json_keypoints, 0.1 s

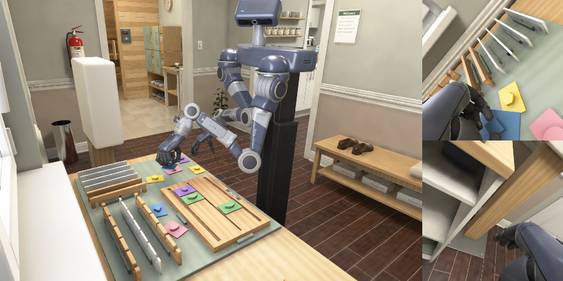R 211 -240 786, 0 0 -100, 100 0 0, 96, tips 15 -12 123, 21 106 124, 4 106 125, -13 107 122, -28 104 102. L 481 143 933, -3 12 -99, -98 -20 0, 9, tips 17 -29 107, 18 -62 108, 6 -43 68, -10 -41 61, -21 -40 55. Base. Camera 656 1145 1448, -31 -87 -37, -94 33 1
{"right": {"points": [211.6, -240.4, 905.8, 153.2, -240.2, 786.0, 269.2, -240.6, 785.6], "thumb": [15.0, -12.1, 123.1], "index": [21.1, 105.7, 124.2], "middle": [3.9, 106.3, 125.3], "ring": [-12.5, 106.7, 121.6], "little": [-28.1, 104.4, 102.2]}, "left": {"points": [484.1, 128.9, 1051.8, 466.6, 140.1, 932.7, 494.7, 145.9, 932.6], "thumb": [17.3, -28.9, 107.0], "index": [17.8, -61.9, 108.2], "middle": [6.5, -43.2, 68.0], "ring": [-9.7, -40.7, 60.6], "little": [-21.3, -40.1, 54.7]}, "base": [0.0, 0.0, 0.000]}

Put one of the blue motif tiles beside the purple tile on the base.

{"right": {"points": [211.7, -240.6, 905.6, 153.3, -240.4, 785.9, 269.3, -240.8, 785.4], "thumb": [14.9, -12.0, 123.1]}, "left": {"points": [464.4, 152.7, 1052.2, 450.1, 166.7, 933.1, 476.2, 167.6, 933.0], "thumb": [17.6, -29.7, 105.8], "index": [18.8, -59.0, 107.1], "middle": [6.5, -43.3, 68.2], "ring": [-9.8, -40.4, 61.1], "little": [-20.9, -40.0, 54.6]}, "base": [-0.1, 0.0, 0.000]}
